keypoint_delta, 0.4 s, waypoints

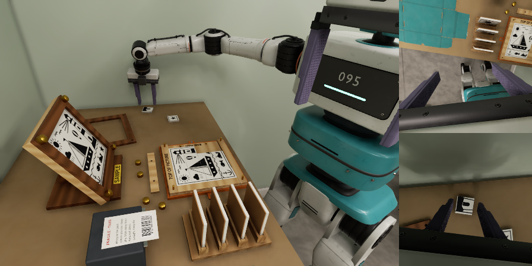R -228 482 1029, 0 97 24, 100 0 1, 59. L 220 154 314, 0 100 0, -52 0 86, 128. Base. Camera 1391, 2 53 85, 100 -5 0

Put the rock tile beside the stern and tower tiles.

R500531500499500501499500501 B500500500
